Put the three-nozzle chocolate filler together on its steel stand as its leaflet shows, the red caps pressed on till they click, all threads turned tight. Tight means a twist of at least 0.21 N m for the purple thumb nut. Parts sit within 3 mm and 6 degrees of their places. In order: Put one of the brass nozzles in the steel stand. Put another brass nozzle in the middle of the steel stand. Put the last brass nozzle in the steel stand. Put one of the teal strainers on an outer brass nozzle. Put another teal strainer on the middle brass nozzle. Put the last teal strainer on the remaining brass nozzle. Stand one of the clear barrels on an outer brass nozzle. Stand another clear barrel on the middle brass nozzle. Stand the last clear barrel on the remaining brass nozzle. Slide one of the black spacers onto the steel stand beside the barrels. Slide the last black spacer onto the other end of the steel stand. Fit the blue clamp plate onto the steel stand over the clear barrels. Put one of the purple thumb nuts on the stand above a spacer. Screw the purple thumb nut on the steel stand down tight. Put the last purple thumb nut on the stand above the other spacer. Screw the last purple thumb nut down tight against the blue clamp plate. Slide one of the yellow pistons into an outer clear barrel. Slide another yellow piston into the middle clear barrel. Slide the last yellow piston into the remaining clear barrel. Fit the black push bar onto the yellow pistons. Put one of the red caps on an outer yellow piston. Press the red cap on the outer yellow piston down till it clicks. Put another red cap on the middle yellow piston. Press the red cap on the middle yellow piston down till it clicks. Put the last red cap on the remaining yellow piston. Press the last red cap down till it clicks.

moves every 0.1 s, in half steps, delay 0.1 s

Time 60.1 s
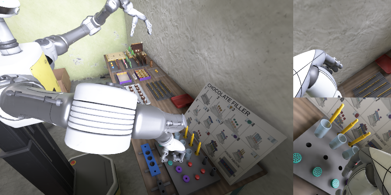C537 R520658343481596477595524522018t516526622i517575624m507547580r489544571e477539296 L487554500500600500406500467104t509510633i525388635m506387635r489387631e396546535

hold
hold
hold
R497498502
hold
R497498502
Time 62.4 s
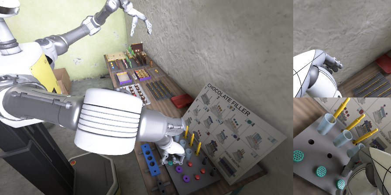C537 R520664344481596478595523522017t516527622i518573622m507547580r489544571e479543298 L487554500500600500406500467104t509510633i525388635m506387635r489387631e396546535

Rt501505500i500497501
Ri500497501
Rt501505500i500497501
Rt501505500i501497501
Rt500499500i500496501
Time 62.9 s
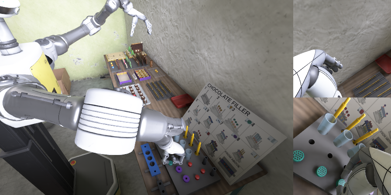C537 R520664344481596478595524522006t517535622i518567623m507547580r489544571e479543298 L487554500500600500406500467104t509510633i525388635m506387635r489387631e396546535

R497502499t500502499i500499500m500500499
Rt500505498i500496498m500500497r500500497
Rt501508497m500500496
Rt501509498i501496499r500500497
Rt501509498m500500497r500500497
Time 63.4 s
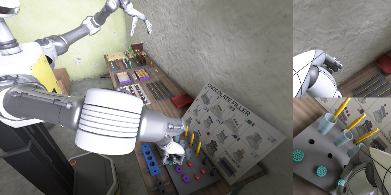C537 R520664344481596478595524522005t517534622i519565623m507547578r489544569e479543298 L487554500500600500406500467104t509510633i525388635m506387635r489387631e396546535

R497494499t501508498m500500497r500500497
R496476501t501508497m500500497r500500497
R495450503t501506498m500500497r500501497
R491422516t500504498i500497498m500500497r500501497
R485408532i500498499m500501498e487446502
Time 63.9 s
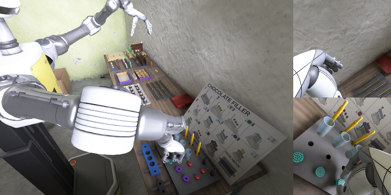C537 R519659344481596478595524522004t517536623i519566624m507547573r489544565e478540297 L487554500500600500406500467104t509510633i525388635m506387635r489387631e396546535

R480406552m500501500r500501500
R477412569i500497499r500500501
R472422582t501505499i501496499
R468432587t501505498i501495498m500500499r500500499
R467440593499502503500t501506498m500500498r500501498
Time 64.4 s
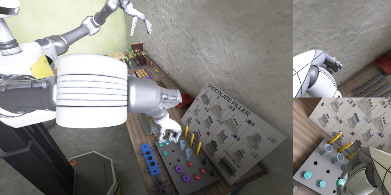C537 R515637358481596478595523522005t517536622i518566623m507548572r489545564e476528300 L487554500500600500406500467104t509510633i525388635m506387635r489387631e396546535

R466448599t501507498i501494498m500500497e519472577
R465456601r500501498e518476587
R465464604m500501498e518482590
R463478605e518494594
R463490605e517502600
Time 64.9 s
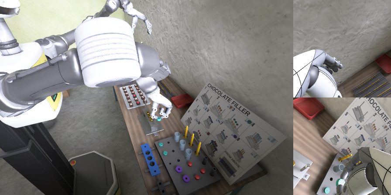C537 R507625383480595477595525521005t517536623i519566624m507548569r489546561e479520318 L487554500500600500406500467104t509510633i525388635m506387635r489387631e396546535

R465508594e515514596
R470524581501502502500
R477544559
R484560537
R492576517
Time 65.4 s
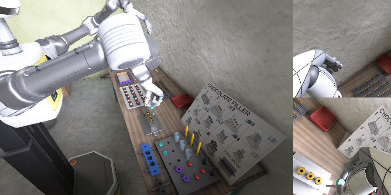C537 R500629406479595477595526520005t517536623i519566624m507549568r489546561e483523340 L487554501500600500406500467104t509510633i525388635m506387635r489387631e397546535

R498584504
R499574498t501506498
R498556497
R498528497
R498510497t501505498i500496498
